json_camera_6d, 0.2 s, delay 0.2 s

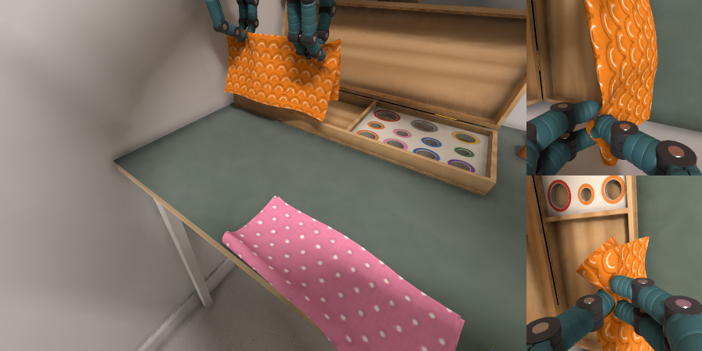R 87 -211 376, 25 49 83, -59 76 -27, 0, tips 0 -7 147, 12 5 148, -12 6 148. L -48 -269 443, 22 50 84, -59 75 -29, 0, tips 0 -7 142, 12 -19 145, -12 -18 145. Base. Head 10 42. Camera 264, 0 -75 -66
{"right": {"position": [0.087, -0.211, 0.376], "rotation": [0.769, 0.423, -0.480, -0.589, 0.761, -0.273], "gripper": 0.000, "thumb": [0.000, -0.007, 0.147], "index": [0.012, 0.005, 0.148], "middle": [-0.012, 0.006, 0.148]}, "left": {"position": [-0.048, -0.269, 0.443], "rotation": [0.775, 0.430, -0.462, -0.590, 0.755, -0.287], "gripper": 0.000, "thumb": [0.000, -0.007, 0.142], "index": [0.012, -0.019, 0.145], "middle": [-0.012, -0.018, 0.145]}, "base": [0.000, 0.000, 0.000], "head": [0.176, 0.733]}

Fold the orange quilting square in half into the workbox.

{"right": {"position": [0.089, -0.211, 0.383], "rotation": [0.768, 0.420, -0.484, -0.590, 0.758, -0.279], "gripper": 0.000, "thumb": [0.000, 0.006, 0.141], "index": [0.012, -0.005, 0.144], "middle": [-0.012, -0.004, 0.144]}, "left": {"position": [-0.047, -0.268, 0.450], "rotation": [0.776, 0.426, -0.466, -0.590, 0.751, -0.296], "gripper": 0.000, "thumb": [0.000, -0.009, 0.140], "index": [0.012, -0.016, 0.144], "middle": [-0.012, -0.015, 0.144]}, "base": [0.061, 0.005, -0.065], "head": [0.176, 0.733]}
